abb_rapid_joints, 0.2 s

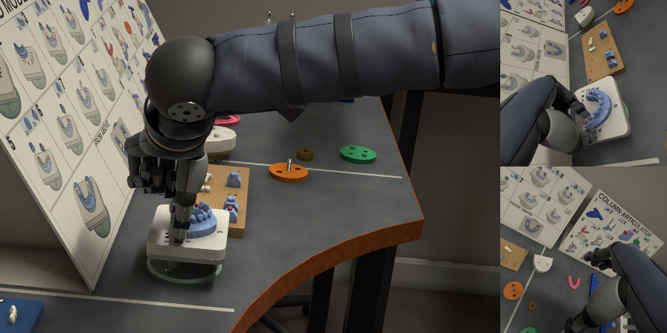R joints 119 11 -79 103 -95 101 -89, 439 49 311, 0 0 -100, 100 0 0, 96, tips 15 -12 123, 21 106 124, 4 106 125, -13 107 122, -28 104 102. L joints -67 115 48 67 147 -67 -85, 541 448 67, 1 -2 -100, -37 93 -2, 7, tips 16 -30 125, 16 -60 126, 7 -45 64, -10 -42 57, -22 -41 52. Torso joints 639. Camera 361 1225 472, 13 -91 -39, -98 -17 9
T_ROB_R: MoveAbsJ [119.3,11.5,-79.4,103.3,-95.4,100.5,-89.4], vmax, fine, tool0;
T_ROB_R: g_MoveTo 96.0;
T_ROB_R: Set_thumb [14.9,-12.0,123.1];
T_ROB_R: Set_index [21.1,105.6,124.2];
T_ROB_R: Set_middle [3.9,106.3,125.3];
T_ROB_R: Set_ring [-12.6,106.7,121.6];
T_ROB_R: Set_little [-28.2,104.3,102.2];
T_ROB_L: MoveAbsJ [-67.3,115.0,48.4,67.4,146.8,-66.8,-85.1], vmax, fine, tool0;
T_ROB_L: g_MoveTo 6.9;
T_ROB_L: Set_thumb [15.6,-30.2,124.6];
T_ROB_L: Set_index [15.9,-59.5,126.2];
T_ROB_L: Set_middle [6.7,-44.7,64.1];
T_ROB_L: Set_ring [-10.2,-42.3,57.3];
T_ROB_L: Set_little [-21.7,-41.2,52.4];
Set_torso [638.9];

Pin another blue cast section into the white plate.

T_ROB_L: MoveAbsJ [-67.4,115.0,48.4,67.4,146.8,-66.8,-85.2], vmax, fine, tool0;
T_ROB_L: g_MoveTo 8.5;
T_ROB_L: Set_thumb [15.6,-28.1,124.6];
T_ROB_L: Set_index [15.9,-61.0,126.1];
T_ROB_L: Set_middle [6.7,-44.7,64.0];
T_ROB_L: Set_ring [-10.2,-42.4,56.9];
T_ROB_L: Set_little [-21.3,-41.2,52.4];
